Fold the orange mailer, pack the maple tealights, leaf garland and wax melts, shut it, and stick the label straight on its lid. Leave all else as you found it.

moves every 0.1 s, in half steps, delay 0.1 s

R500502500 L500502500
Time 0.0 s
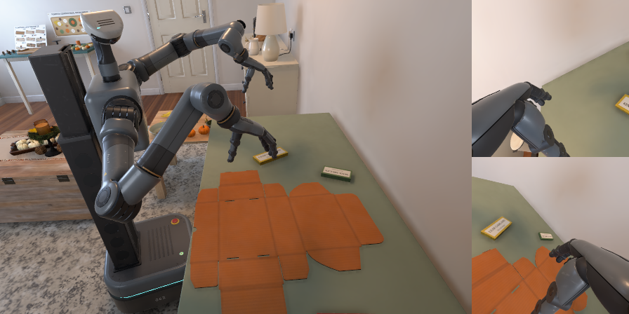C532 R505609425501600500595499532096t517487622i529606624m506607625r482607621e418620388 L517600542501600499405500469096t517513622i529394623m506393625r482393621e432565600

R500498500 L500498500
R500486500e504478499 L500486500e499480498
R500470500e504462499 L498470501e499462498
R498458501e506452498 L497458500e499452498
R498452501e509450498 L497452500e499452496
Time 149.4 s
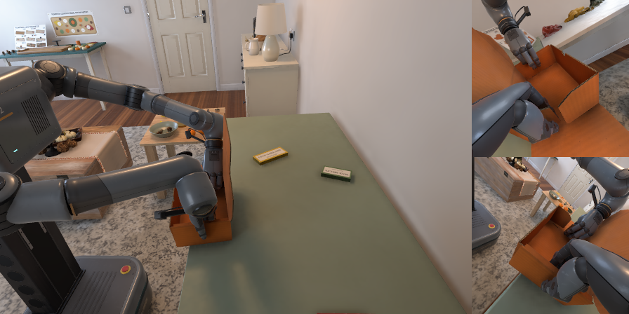C532 R470646387505600494488506599005t517533623i524555623m506555623r486542553e392582343 L468653443485599498486500599000t516464623i524450625m506450624r487451621e400596513

Ri500499500
Rm500500501
hold
hold
hold
R501548488503502512500t500506499i500500499r500500502
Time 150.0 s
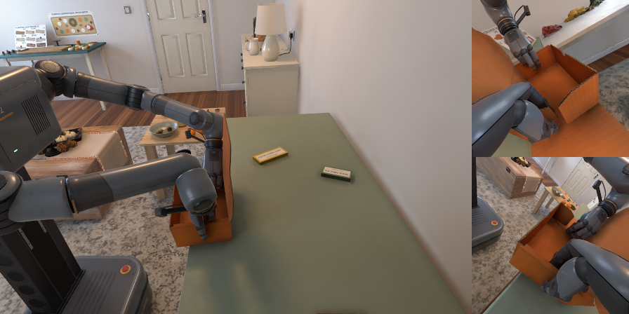C532 R470647388506599490488511599007t517532624i524555624m506556623r486542552e393581344 L468653443485599498486500599000t516464623i524450625m506450624r487451621e400596513

R501548488505502512500t500499500i500499500r500500501
Ri500501500m500501500r500500501
R500546484503504512500t500500499i500502501m500502500r500500501
Rt500500499i500504500m500503500r500501503
R500542480i500505500m500504500r500500504
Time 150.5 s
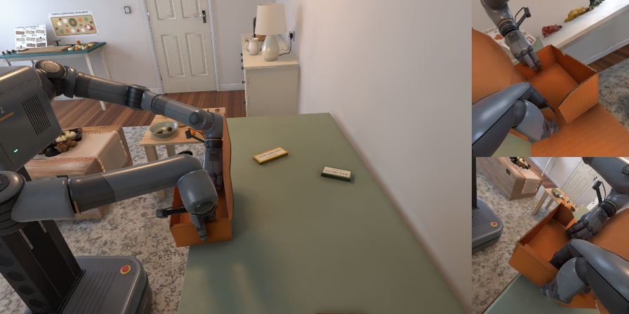C532 R470648389505599492487509599013t516527624i524556624m506557623r486541549e393582344 L468653443485599498486500599000t516464623i524450625m506450624r487451621e400596513

Rm500504500 L504520498
Rr500500505
Rr500500506
Rt501502499
R500538480t501503499i500504501m500503501r500500518
R502522484505504512500t501508499i500501501m500501501
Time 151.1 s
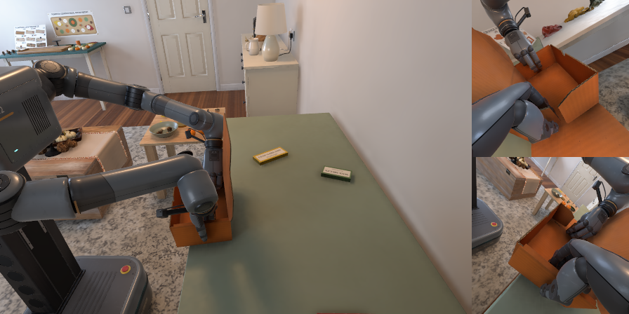C532 R470648389505599491487509599018t517527624i525561623m506561623r486541549e393582344 L468653443485599498486500599000t516464623i524450625m506450624r487451621e400596513

R505506487507504511500t501515497i500497500m500497500r500500514
R509500489509502509500t502522493i499491497m500492497r500500507 Lt503479492m500506497r500502499
R516500494t502522492i499491496m500492496r500500501 L502520500
R522502498505502508500t500498501i500504501m500504502r500497506
R522504502t499496501i501507502
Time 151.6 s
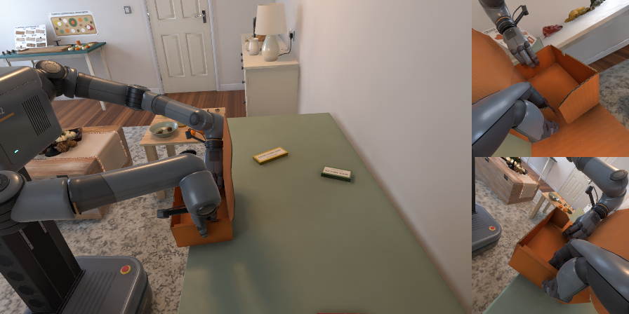C532 R471644387502600495488505599006t517534622i524556622m506557621r487542560e393581345 L468653443485599497486500599000t517464623i524450625m506450623r487451621e400596513

R517504504t499496502i501508503m500507504r500497507 L500520502
Rt499498501m500504502r500500505 L500520502
R506510501i500500501r500501505
Rt500503499i500496499m500499499r500502503
Rt500504499i499492499m500497499r500502501
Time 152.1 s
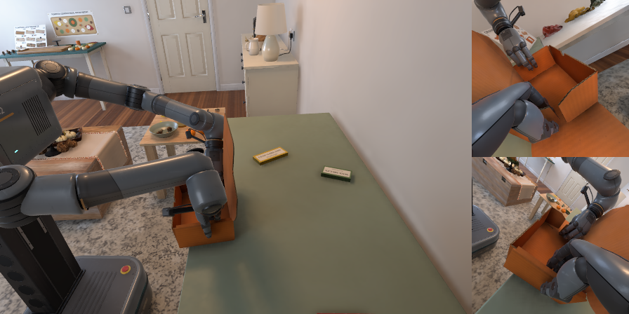C532 R473643388501600497488503599020t516529625i525565626m506565626r487539566e395581349 L468653443485599498486500599000t517464623i524450625m506450624r487451621e400596513

R504512500t501510498i500494499m500494498
Rt502522493i499490497m500489496r500501498
R504510500t504533486i499486494m500485493r500500497
R504510500t505536484i499486494m500487493r500500497 L500520500
Rm500490495r500500497
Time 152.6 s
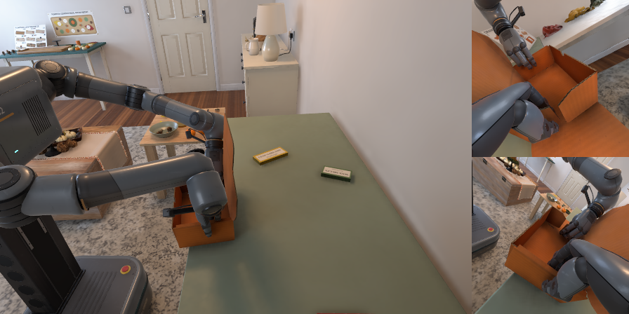C532 R474644387501600496488504599004t516535623i524555623m506556622r487541563e396581349 L468653443485599498486500599000t517464623i524450625m506450623r487451621e400596513

R502508504m500492496
Rr500500497
L500520502
Rm500491496r500501497
hold
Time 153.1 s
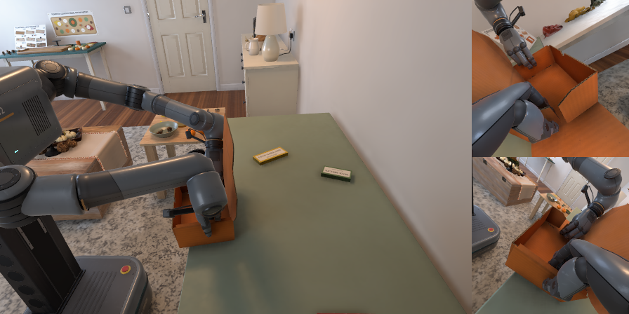C532 R474644387500600496488504599003t516536623i524556623m506556622r487542559e396581349 L468653443485599498486500599000t517464623i524450625m506450623r487451621e400596513

hold
R504520504502496500500t504525489i499493497m500494497r500501499
R504532500502494500500t503520492i500495498m500496498
R502546498500496502500t502517494i500497499m500497499
R500558496t502513495m500497499
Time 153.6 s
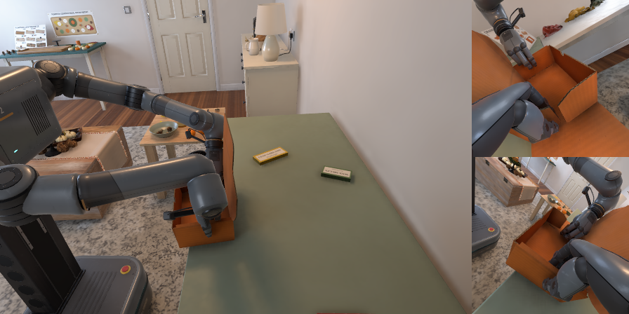C532 R474645386502600498486502599004t517537623i524557623m506557622r486543556e396582350 L468653443485599498486500599000t516464623i524450625m506450624r487451621e400596513

R499558494t502512496i500497499
Rt501512497i500498500m500499500
Rt501512497i500499500
Rt501512497m500501501
Rt501512497
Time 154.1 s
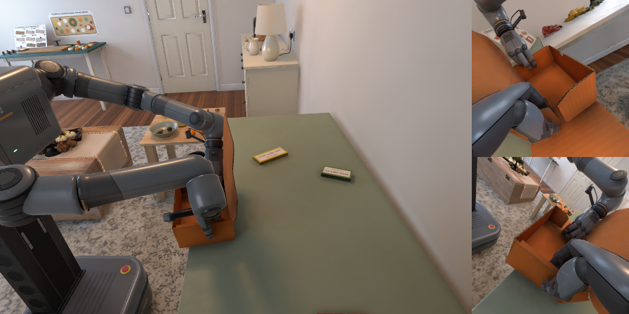C532 R474646387505600497485503599006t517534624i524556623m506556622r486543553e396582350 L468653443485599498486500599000t516464623i524450625m506450624r487450621e400596513

Rt501511497
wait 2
R499552490501502512500t500506499i500499500r500500501
R499552490503502512500t499500500i500500501
R499552488t500499500i500501500m500501500r500500501
Rt500500499i500502500m500502500r500500501
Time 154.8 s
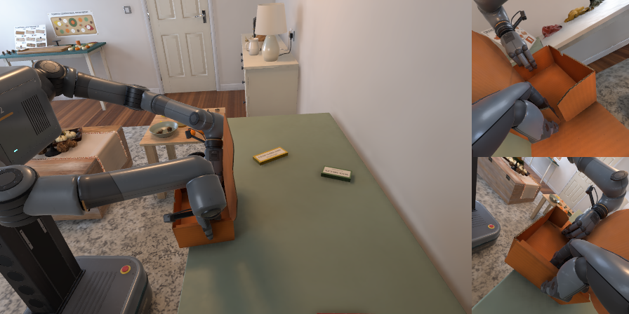C532 R474646388505600498484503599010t516530624i524556624m506557623r486542551e396583350 L468653444485599498486500599000t516464623i524450625m506450624r487450621e400596513

Rm500502500r500501503
Ri500502500 L504520498
Rm500501500
R500546480t501504499r500501505
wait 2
R498546478t501506499i500502501m500502501r500499517
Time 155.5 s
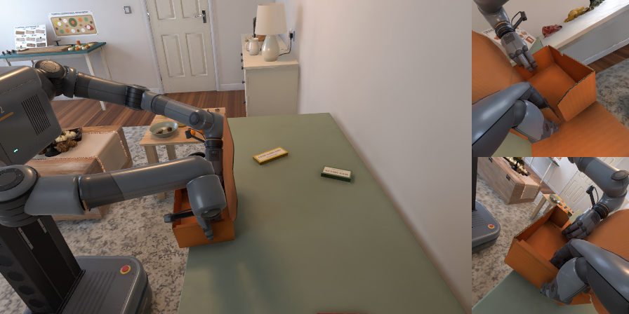C532 R474647388505600498484503599014t517528624i525558623m506559623r486542550e396583350 L468653444485599498486500599000t516464623i524450625m506450624r487450621e400596513

R498548474t501510498i500501500m500500501r500499515
R498550474t501514496i500497499m500497499r500500511
R498554476t500501500i500502501m500501501r500500513 L504520498
Rr500499513
R496556478r500499515
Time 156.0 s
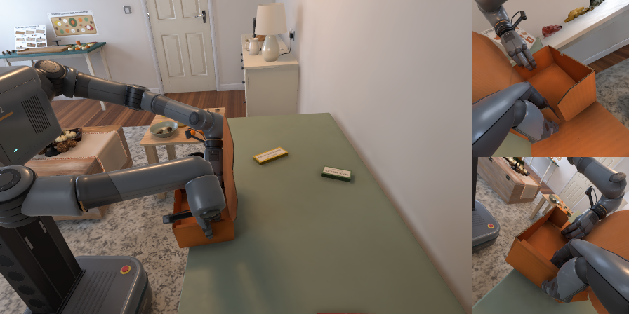C532 R474645387506600499484502599010t517533623i525559624m506559624r487541555e395583349 L468653444485599498486500599000t516464623i524450625m506450624r487450621e400596513

Ri500501500r500499515
Rr500500516
Rr500501516
Rr500501516
Rr500502516
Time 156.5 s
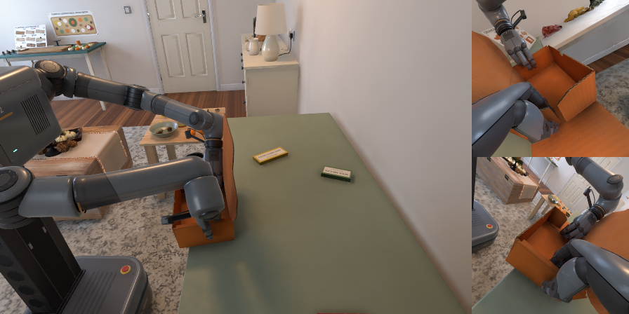C532 R474645386507600500485501599013t517532623i525561625m506561625r487540560e395583349 L467653443485599498486500599000t516464623i524450625m506450624r487450621e400596513

Rr500502516
R497564486r500503516
R497556490r500504516
R497550494r500503515
R498550496r500504516
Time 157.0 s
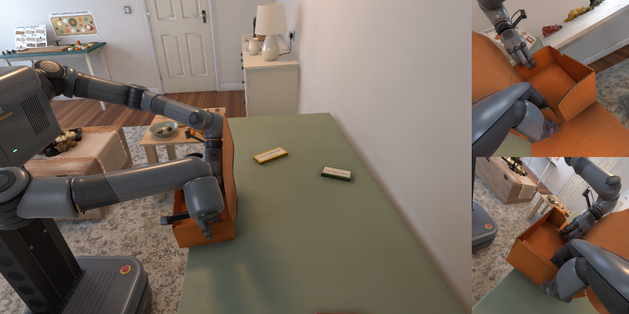C532 R474644386507600500486500599014t517532623i525562625m506562625r487539564e395583348 L467653443485599498486500599000t516464623i524450625m506450624r487450621e400596513

R500550498495498515500 L504520498
Ri500498500m500498499r500505515
hold
R498552498493500513500
R498552496491500513500i500498499m500498499
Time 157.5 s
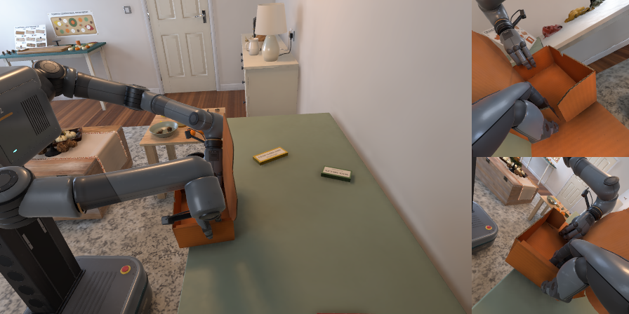C532 R474644386506600501485500599013t517532623i525562625m506562625r487539567e395582349 L467653443485599498486500599000t516464623i524450625m506450624r487450621e400596513

R497550494487500511500
R497550492487500511500
R497548490487500511500r500505512e511496515
hold
Rr500504512
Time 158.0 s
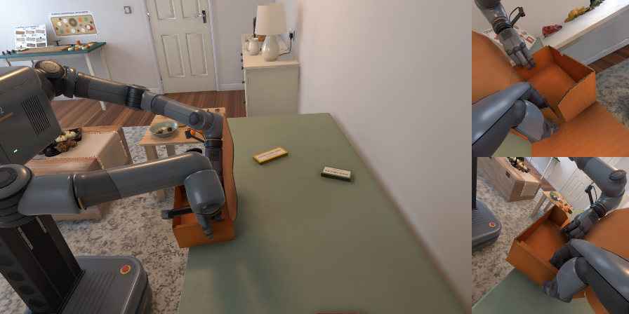C532 R474644386506600494486507599013t517532623i525562625m506562624r487540567e395581348 L467653443485599498486500599000t516464623i524450625m506450624r487450621e400596513

Rr500504512
Rr500504511
hold
Rr500503511
Rt500502500i500499500m500499500r500501506
R499550490497500512500t500504500i500501500m500501500r500500502
R499550490501500512500t500504500r500500501
Rt500504500i500501500m500501500
R498544484t500502499i500498500m500499500
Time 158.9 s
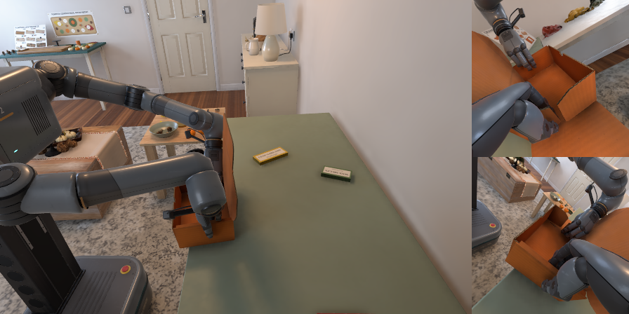C532 R474645387505600496485505599012t517534624i525562625m506562624r487541561e396581349 L467653444485599498486500599000t516464623i524450625m506450624r487450621e400596513

Rt501508497i500495499m500496499r500499504
R498542482t502515495i499493498m500493498r500500501 L506520497
Rt502518494i499492498m500492497r500500499
Ri500495498r500500499
Rt502518494i500495498
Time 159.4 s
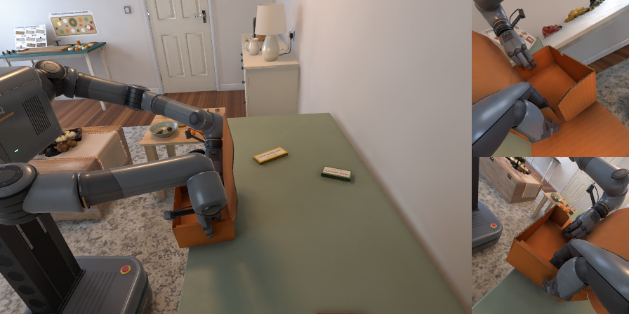C532 R474645387505600495484506599006t517535623i524557624m506557623r486543559e396581350 L468653443485599498486500599000t516464623i524450625m506450624r487450621e400596513

Rr500499499 L504520498
Rt502514496i500497499m500497499r500499500
R498538482503504508500t501505499i500499500m500499500r500500501
R498536482505504508500t500499500i500501500m500501500
Rt500499500i500502500m500502500
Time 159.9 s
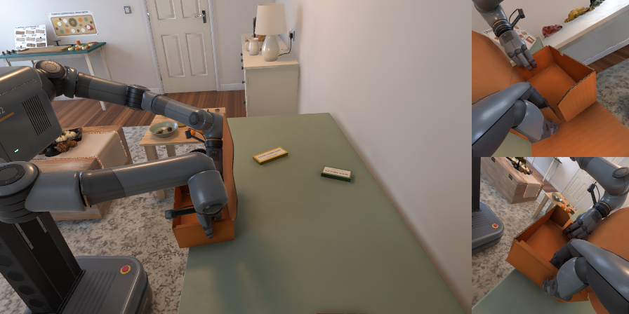C532 R474645387504600494483506598005t516534624i524556623m506556623r486544558e396581350 L468653443485599498486500599000t516464623i524450625m506450624r487450621e400596513

Rt500499500i500502500m500502500
R500536482503504508500
R500534482t500499499i500501500m500502500
R500526482t500496499i500505500m500506500r500498503
R501516486t501495499i501506501m500507501r500497507 L504520500
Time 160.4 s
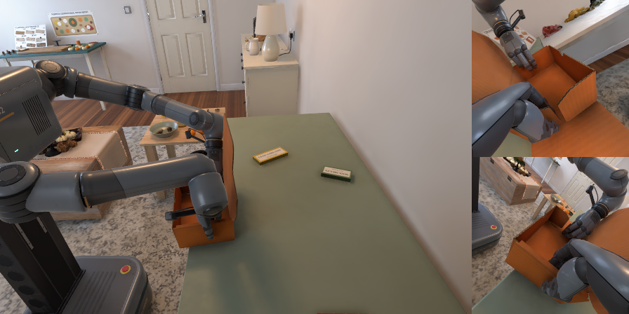C532 R474645387503600496483504599011t516531624i525559623m506559623r486544557e397581351 L468653443485599498486500599000t516464623i524450625m506450624r487451621e400596513

R501506488503504506500t501496500i501506501
R503498492505502506500m500503501r500498507
R504494498t500500501r500497508
R504490502m500501501r500498508
R505494506i500501500r500499504 L500520502
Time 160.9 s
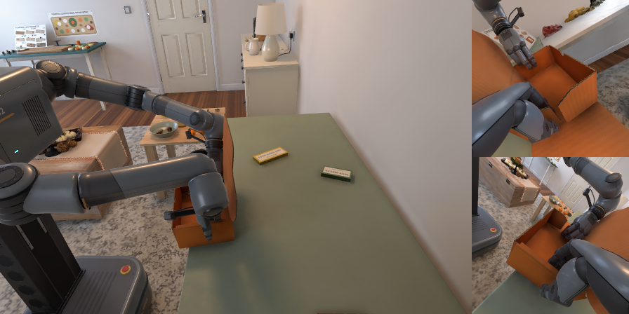C532 R474643386501600498485502599023t517527624i525566624m506566624r487540567e396580350 L468653443485599498486500599000t517464623i524450625m506450623r487451621e400596513

Rr500500499
Rr500500497
Lt502479493i499512495m500506497r500501500
Rt500504500i500501501
R504510500498500500500t500506500
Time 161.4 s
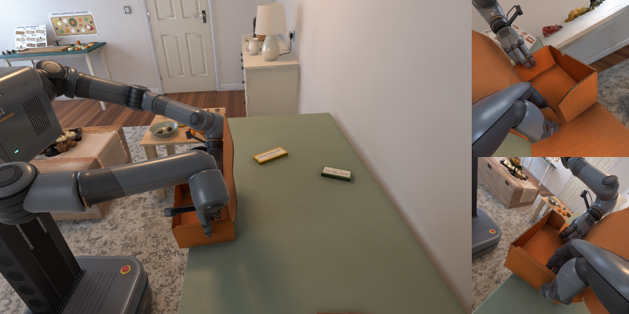C532 R474642387500600498485502599024t517527624i525567624m506567625r487540568e396580350 L468653443485599498486500599000t517464623i524450625m506450623r487451621e400596513

R504516500494502501500t500506500i500501500
R502518500492502499500t500506500
R502518500494500499500t500505498i500495499m500497499r500501499 L500520502
Rt502517494i499489498m500491497r500500498
Rt503528487i499484495m500485494r500500497
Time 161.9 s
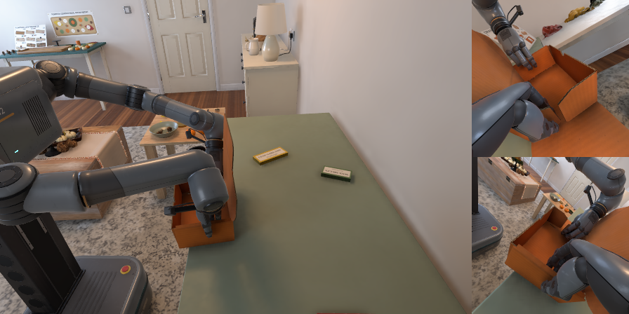C532 R474643387501600494485506599018t517533624i525568625m506567625r487540566e396580350 L468653443485599498486500599000t516464624i524450625m506450624r487450621e400596513

Rt504532485i499485495m500486494r500500497
R502510502t504530486r500500497
Rm500493497r500500497
hold
Rr500500497
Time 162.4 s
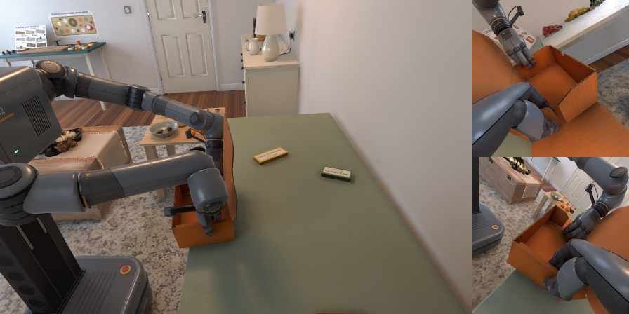C532 R474644386502600493485507599003t516538622i525558623m506558622r487541561e396580350 L468653443485599498486500599000t516464624i524450625m506450624r487451621e400596513

L500520502
R503510506498500502500t503521491i499493498m500494498
R503510506494500501500t501507497i500498499m500498499r500500501
R503512508490500499500t500499500i500501500m500501500
Rt500499500
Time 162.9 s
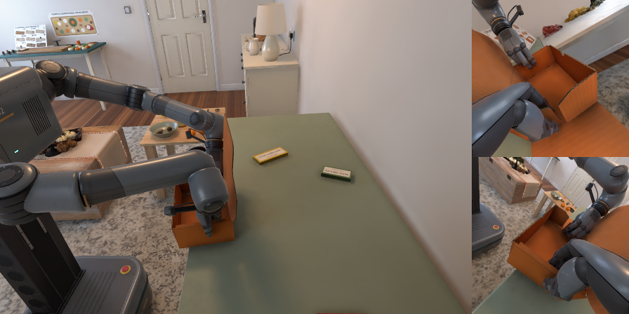C532 R474644386501600491486509599004t516538622i525559623m506559622r487541559e396580350 L468653443485599498486500599000t516464624i524450625m506450624r487451621e400596513

R502512504t500499500i500502500m500502500
hold
Rt502510498i500500501m500499501r500499506
Rt503522492i499493498m500493498r500500503
Rt505531486i499488496m500488496r500501500
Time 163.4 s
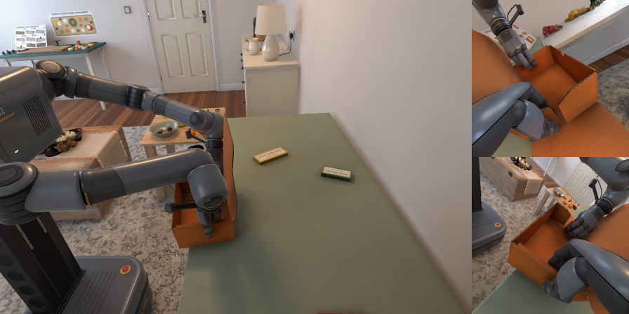C532 R474644387502599488486512598010t516534623i525561623m506561622r487541560e396580350 L468653443485599498486500599000t516464624i524450625m506450624r487451621e400596513

Ri499488496m500489495r500501498
Rt505529486m500491496r500501498
Rr500501498
Rr500501498 Lt501479492i499512494
Rr500500498
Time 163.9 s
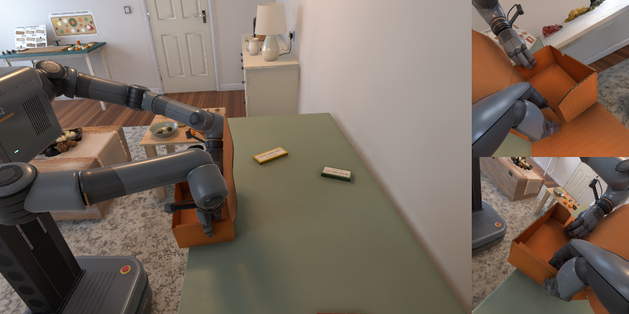C532 R474644386502599488486512598004t516538622i524558623m506557622r486543559e396580350 L468653443485599498486500599000t516464624i524450625m506450624r487451621e400596513

R502508504r500500498
hold
hold
R502506502508500501500t502515495i500495498m500495498
R502504502514500503500t501500500i500499500m500499500r500500501
R504504502510500503500t500499500i500501500m500501500
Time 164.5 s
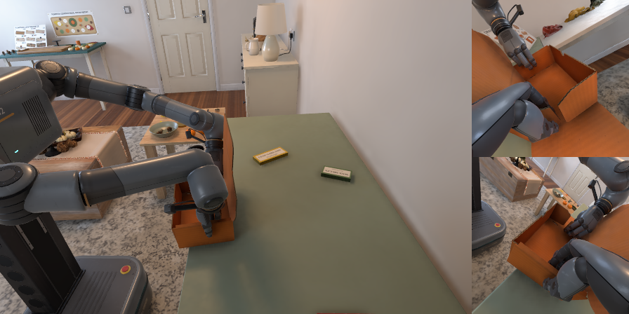C532 R474644386502600490486510598004t516537622i525558623m506557622r486543557e396580349 L468653443485599498486500599000t516464624i524450624m506450624r487451621e400596513

Rt500499500i500502500m500502500
hold
hold
Rt502510497i500499500m500498500r500497508
Rt503522492i499493498m500492498r500498506
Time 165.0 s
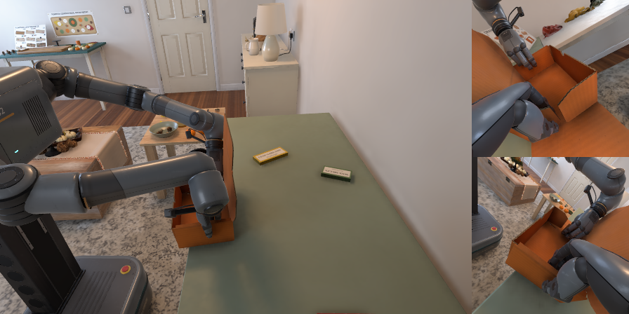C532 R474644387501600495486505599010t516534623i525560623m506560623r486543558e396581350 L468653443485599498486500599000t516464624i524450624m506450624r487451621e400596513

Rt505531486i499487496m500488495r500499501
Rr500501498
Rt504529486m500489494
Ri499490496m500489495r500501497
hold
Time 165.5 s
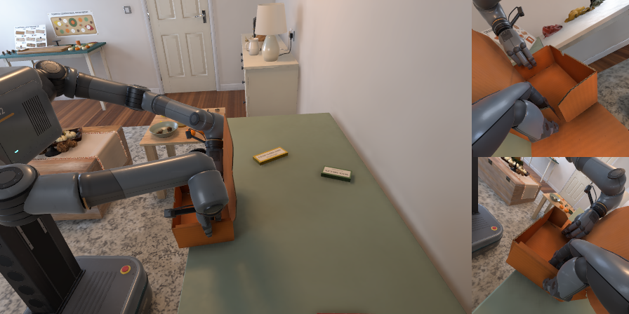C532 R474644386501600495485505599003t516537622i524557623m506557622r487542560e396581350 L468653443485599498486500599000t516464624i524450624m506450624r487451621e400596513

Rr500501497
hold
hold
R502508504492500499500t502515494i500495498m500494497
R503510506486500499500t500501500i500499500m500499500r500500501
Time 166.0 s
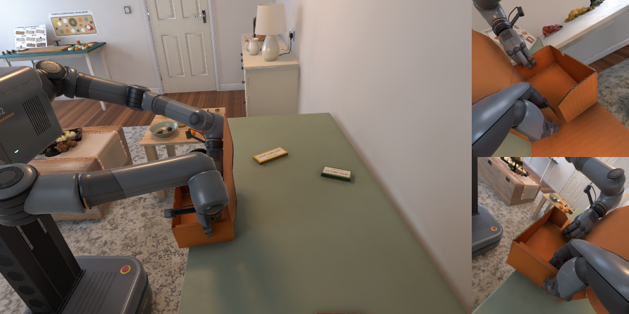C532 R474644386501600494486506599003t516537622i524557623m506557622r486543556e396581350 L468653443485599498486500599000t516464624i524450624m506450624r487451621e400596513

R502510504490500499500t500499500i500501500m500501500
Rt500499499i500502500m500502500
R504510500t500501499i500502500
Rm500501500
Rt502510498i500499500m500498500r500497508
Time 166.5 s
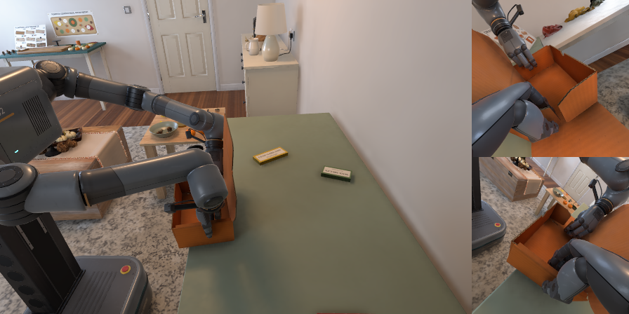C532 R474645387502599488486512598010t516534622i525560623m506559622r486543557e396580350 L468653443485599498486500599000t516464624i524450624m506450624r487451621e400596513

Rt503522493i499493498m500492498r500498506
Rt505530487i499488496m500487495r500499502
Rr500501498
Rt504529487i499489496m500488494
Rr500501498
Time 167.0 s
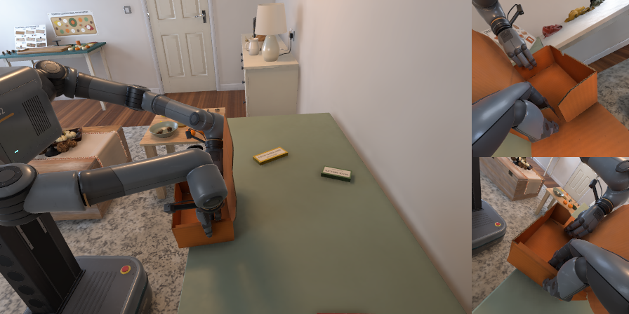C532 R474644386503599488486512598004t516537622i524557622m506557623r487542560e396580349 L468653443485599498486500599000t516464624i524450624m506450624r487451621e400596513

Rr500501497
hold
hold
hold
R502518500506500503500t504526488i499490496m500489495
R502528496514500503500t504524489i499491497m500490495
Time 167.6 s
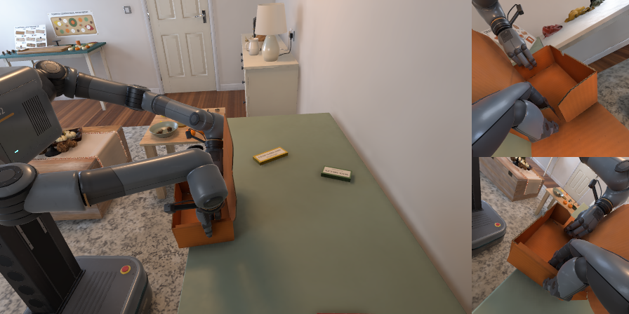C532 R474644386502599488486512598003t516537623i524557623m506557623r486543557e396580350 L468653443485599498486500599000t516464624i524450624m506450624r487451621e400596513

R499536494510500503500t503523490i499492497m500491496e500506502
R499544494t504522491i499493498m500492497
R499550492m500493497
R497556490t503522491i500494498
R497558490t503522492 Lt503478492i499512495
